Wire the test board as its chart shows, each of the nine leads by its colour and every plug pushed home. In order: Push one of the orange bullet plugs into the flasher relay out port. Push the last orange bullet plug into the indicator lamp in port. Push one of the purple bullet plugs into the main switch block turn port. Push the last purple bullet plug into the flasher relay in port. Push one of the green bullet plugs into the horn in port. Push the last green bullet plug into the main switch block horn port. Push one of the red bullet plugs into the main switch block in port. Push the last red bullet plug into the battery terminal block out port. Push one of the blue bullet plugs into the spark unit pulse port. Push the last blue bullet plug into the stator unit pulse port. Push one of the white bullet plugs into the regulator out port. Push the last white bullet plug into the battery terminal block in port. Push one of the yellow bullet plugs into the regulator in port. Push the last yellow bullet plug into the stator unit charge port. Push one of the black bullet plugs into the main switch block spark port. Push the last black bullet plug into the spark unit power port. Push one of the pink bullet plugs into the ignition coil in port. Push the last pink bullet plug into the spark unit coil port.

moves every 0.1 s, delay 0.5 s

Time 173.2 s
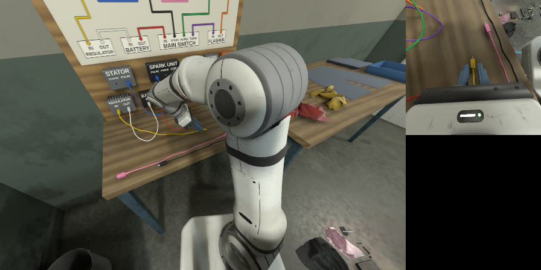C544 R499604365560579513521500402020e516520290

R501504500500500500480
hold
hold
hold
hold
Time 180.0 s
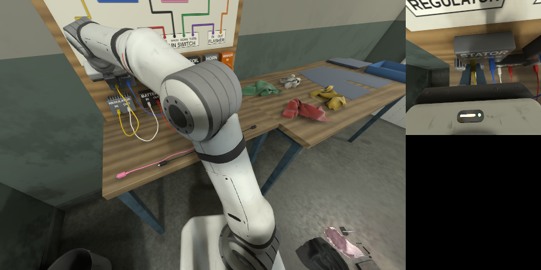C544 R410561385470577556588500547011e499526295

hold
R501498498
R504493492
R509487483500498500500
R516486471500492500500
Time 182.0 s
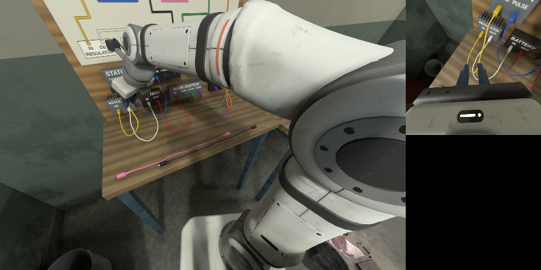C544 R437563350443577526541500591020e534515267

R529523480499480499500
R529523479499480499500
R529524479500480499500
R529524479500480499500
R524526479500482499500
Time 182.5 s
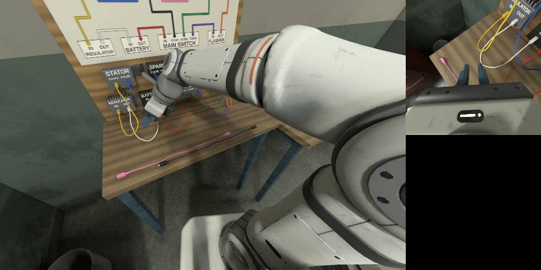C544 R451575339437578505507499600020e539515260

R516527480500484499500
R504524484500489499500
R495518490
R494510495
R497503498
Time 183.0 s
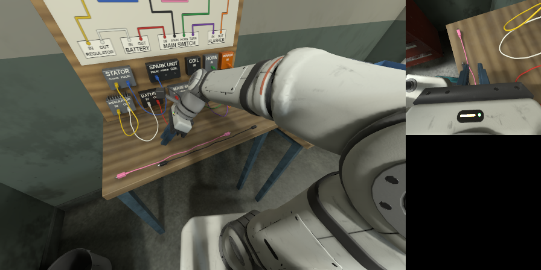C544 R466587329440578483472500596020e539515258

R500500500500500500500
R500500500
R501501500
R502508501500498500500
R504515503500497500500
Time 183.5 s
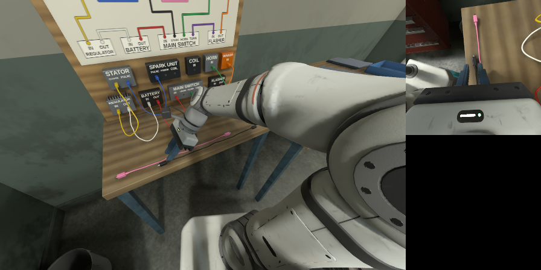C544 R469598321444579474457500590020e538515260

R503517503
R502514501500499500500
R500510500500499500500
R498508502
R496504503
R495501503
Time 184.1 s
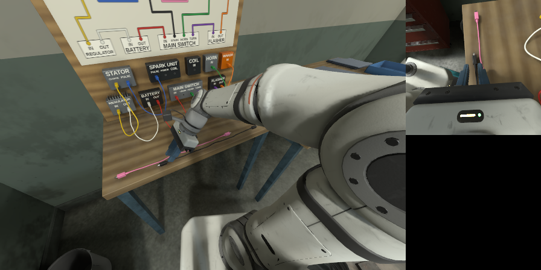C544 R469601322445579472455500589020e537515262

R494500498
R494500493
R491500491
R489500493
R492502496
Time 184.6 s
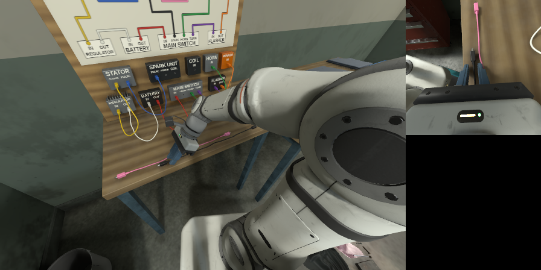C544 R469606323445579471454500589020e535515266

R495503497
hold
R498503499500500500480
R498503499
hold
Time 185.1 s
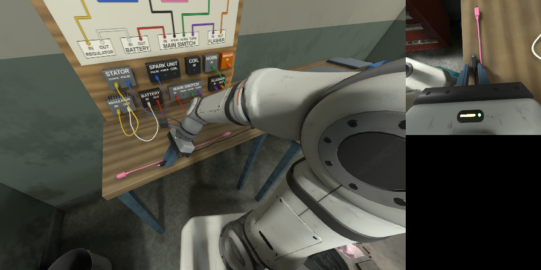C544 R465606320445579472454500589020e535515265

hold
hold
hold
R502494502
R507483507500502500500
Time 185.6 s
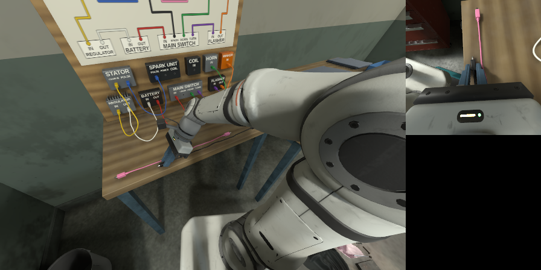C544 R464606320445579471454500589011e535515265

R513473517500507500500
R516470526500512500500
R517474533500516500500
R516478535500519500500
R515481536500520500500
R515482535500520500500
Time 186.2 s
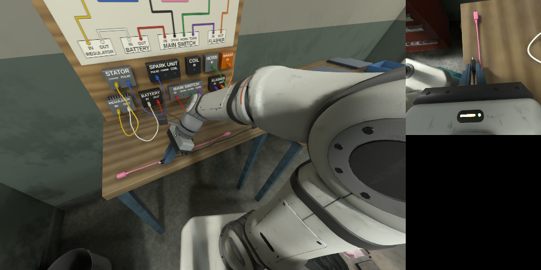C544 R466602322445579473456500590011e536515264

R515482535501519501500
R515482535501519501500
R516482536501520500500
R516482536500520500500
R516482535500519500500
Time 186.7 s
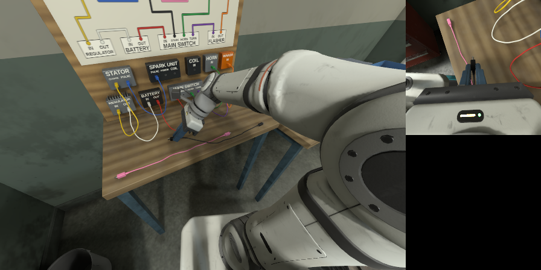C544 R475589341438578493489501599011e537515260

R515484535500519500500
R513487535501520500500
R510491535501520500500
R507496535500520500500
R504501535500519500500
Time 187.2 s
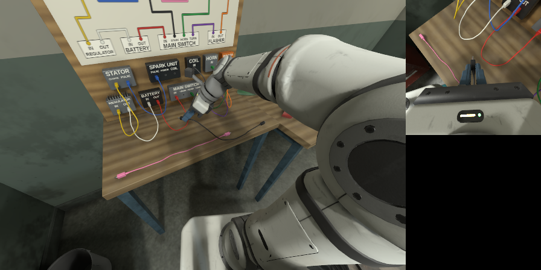C544 R483580357439578512520500598011e536515261

R500506535501519500500
R497511535501520500500
R493516535501520501500
R491520535501519501500
R489522535501519500500
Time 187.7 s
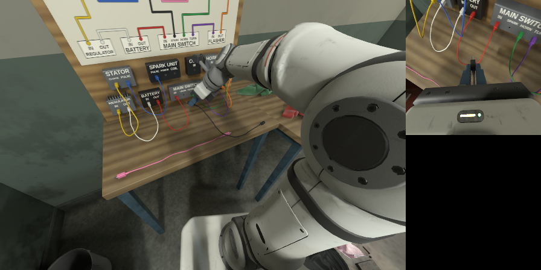C544 R488576375447578532552500585011e535515265

R488522535500518500500
R487518534500514500500
R487514532501510500500
R488508527
R489505520500502500500
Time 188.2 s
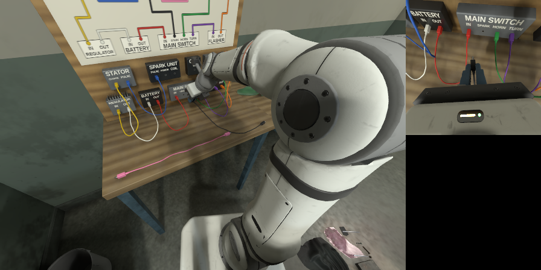C544 R485583394460577549578500562011e532515276

R494502511
hold
hold
hold
R498499505
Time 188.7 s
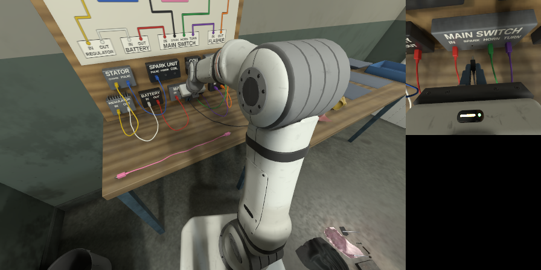C544 R479590410471577556588500547011e526519291

R496498510
R495498512501500500500
R496499510
R496499509501500501500
R495499510
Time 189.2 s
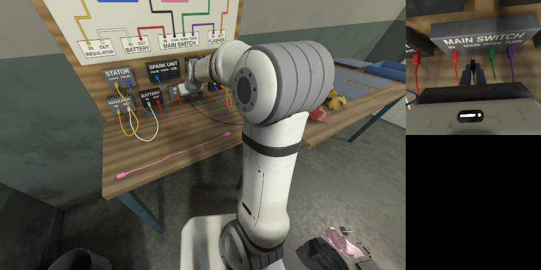C544 R478591411471578556589500546011e525519294

R495499511502500501500
R495499511
R498499505
R500499500501501500500
R501499499
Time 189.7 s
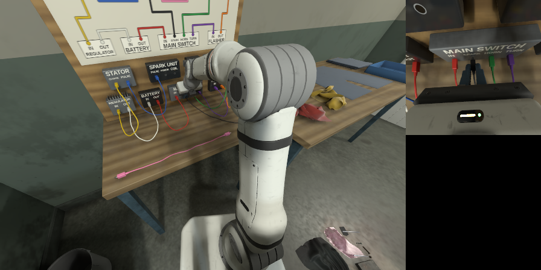C544 R476591416470578556588500547011e523521299

hold
hold
R502499500500500500500
R503500500
hold
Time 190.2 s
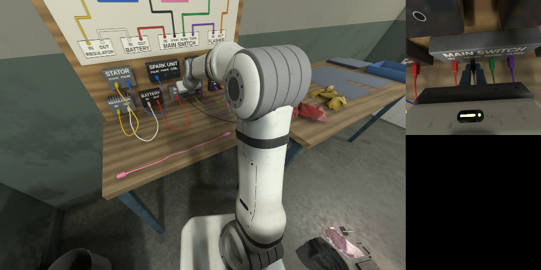C544 R475591417471578556589500546011e523522300

hold
R500501505501501500500
R497501508
R496501509502501501500
hold
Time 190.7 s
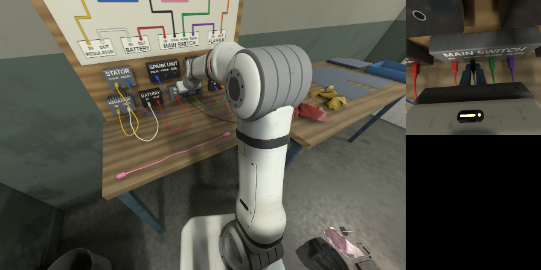C544 R475591417470577556588500547011e523522300

R498501506502500501500
R499501504501500500510
R499501503501500500509
hold
hold
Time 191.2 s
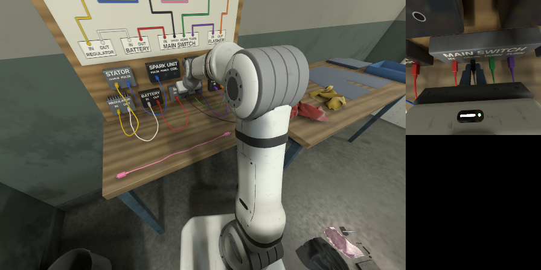C544 R475591418470577556589500546011e522522301

R501498498
R505493492
R511486485500502500500
R523480480500507500500
R534480478500512500500
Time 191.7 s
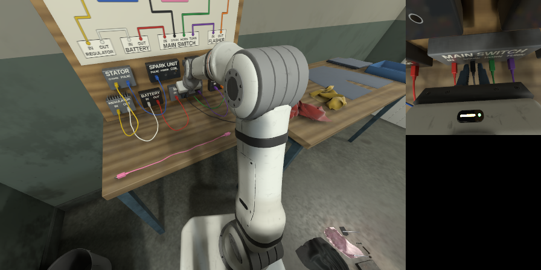C544 R475591418470577556589500546020e523522301

R542481479500516500500
R544482480500519500500
R545484482499520500500
R544485483499520500500
R541489484499520499500
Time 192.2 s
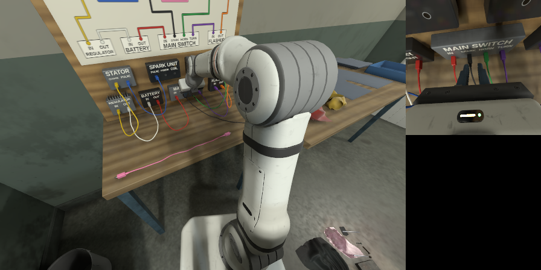C544 R482585412474577558591500541020e525519294

R537492486500520499500
R534495488500520500500
R531498489500520500500
R529500490500519500500
R527501490499519500500
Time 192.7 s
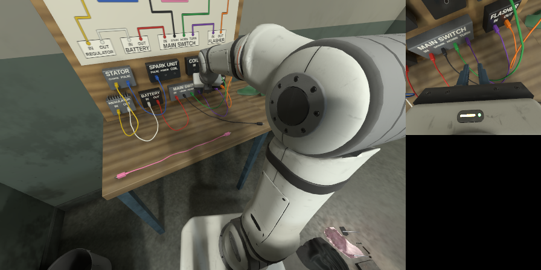C544 R506576401496577563600501505020e532515276

R525503490499520500500
R523504491500520499500
R522506492500519499500
R521506493500519500500
R519508493499519500500
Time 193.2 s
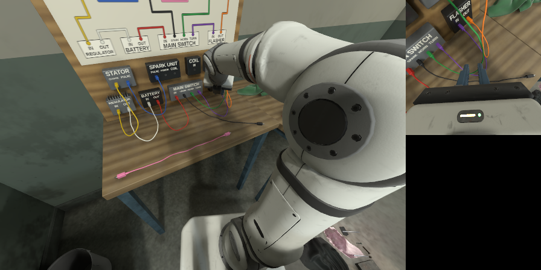C544 R520575396515577562597501475020e534515271

R518509493499520500500
R518509493500520500500
R518509493500519500500
R517509493500519500500
R517509493500519500500
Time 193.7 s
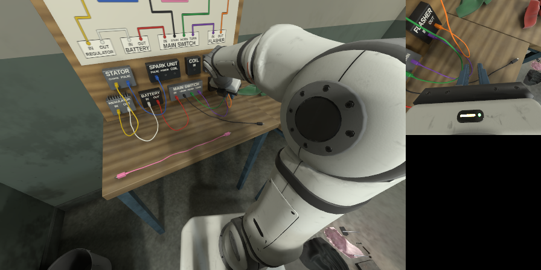C544 R532578392535578552582501443020e533515272

R517509492500519500500
R517509492500519500500
R517509493500519500500
R517509493499519501500
R516509492499520501500
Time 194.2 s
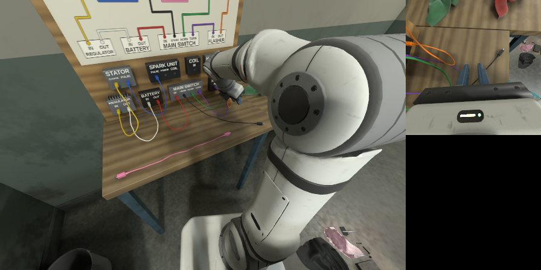C544 R541583388551578537558501418020e532515278

R515510492500520500500
R516509492500519500500
R517510492500519500500
R520513492500518500500
R522516492500516500500
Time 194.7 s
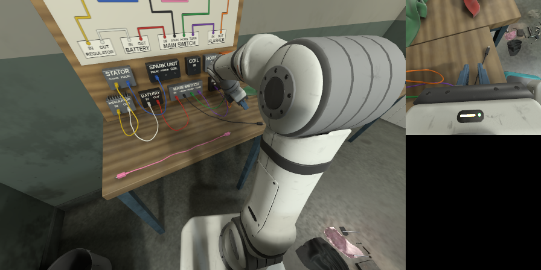C544 R551588384560579515523500403020e531517287

R521516494500511500500
R517514496500505500500
R509508498
hold
R500500500500500500500
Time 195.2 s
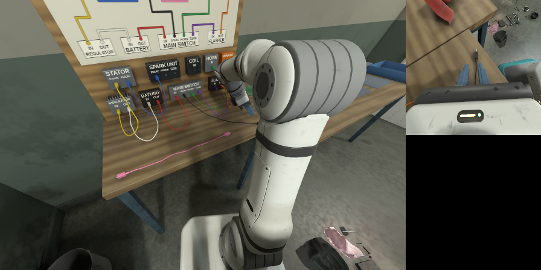C544 R559593380562579496493500400020e532519293

hold
R501501500
R504508499500499500500
R508515498500498500500
R510517498500498500500
R509516498500498500500
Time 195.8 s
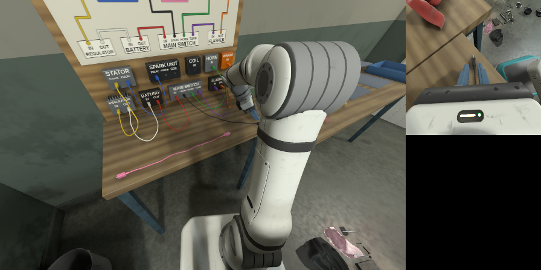C544 R565598379561579492486500401020e534520296

R507513499
R505510499
R502505500
R501503500
R501503500500500500480
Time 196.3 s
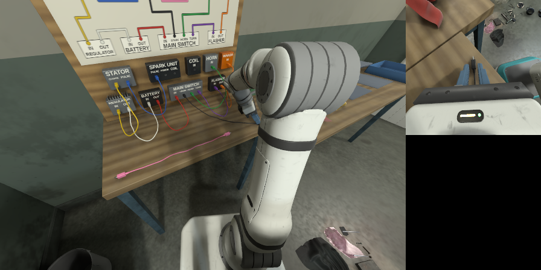C544 R568604378561579493488500401020e534520297

hold
hold
hold
R500502502500499500500
R496494502
R490484503500498500500
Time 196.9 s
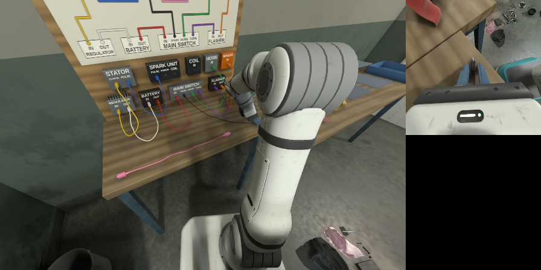C544 R570606378561579493489500401020e535520298

R480474504500493500500
R473473505500487500500
R469478506500483500500
R470484506500481500500
R470487506500480500500
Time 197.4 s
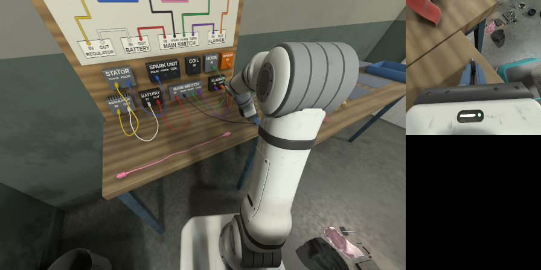C544 R569606378561579494490500401011e535520298

R470488506500481500500
R470488507500481500500
R470488507501481500500
R469488506501481500500
R469488506500481500500
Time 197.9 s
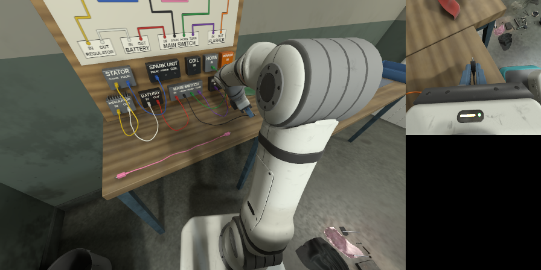C544 R556595381562578508513500401011e532518289

R469488507500480500500
R470488506500480501500
R469488505500481501500
R468488506500481500500
R468488506500481500500
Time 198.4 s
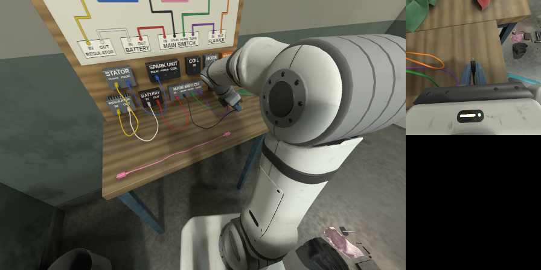C544 R540588384556578529545501411011e531516281

R469488506500480500500
R469488505500480500500
R468488505501481500500
R468488505501481500500
R468488505500481500500
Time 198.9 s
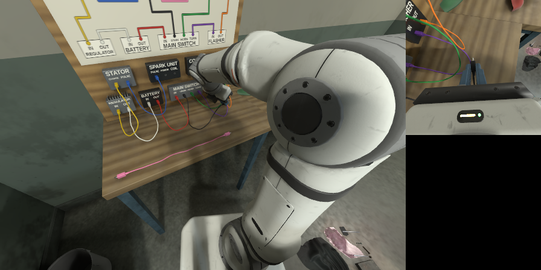C544 R522582387541578547575500434011e531515275

R468488504500480500500
R467488505500480501500
R468488504500481501500
R468488504500481500500
R468488503500481500500
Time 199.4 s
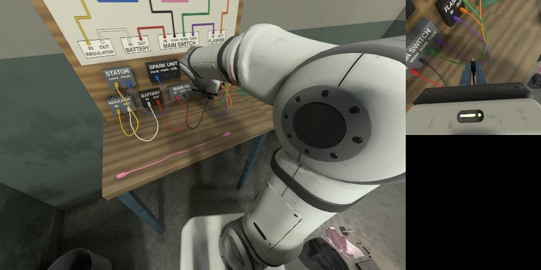C544 R506575390523578559593500464011e532515272

R468488503500480500500
R468488503500480500500
R467487504501481500500
R467488504501481500500
R467490506500481500500
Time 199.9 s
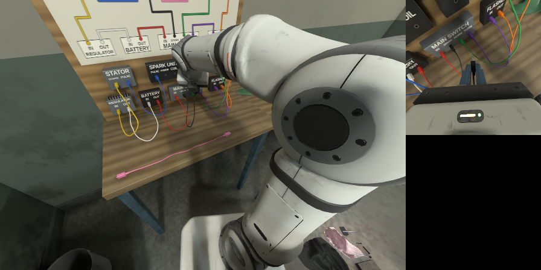C544 R491570392503578563600500494011e531515273

R469492512500484500500
R472494517500488501500
R479498519500493501500
R486500518
R493501511500499500500
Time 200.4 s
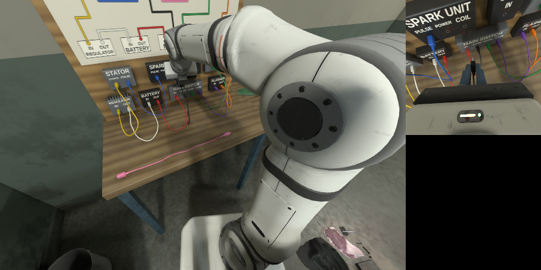C544 R474564394482577561596500529011e529515276

R498500504
hold
hold
hold
hold
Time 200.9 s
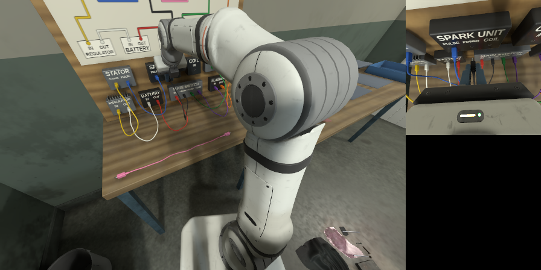C544 R461561401471577556589500546011e523518287

hold
R498499504
R496498509
R495499511
R496498510
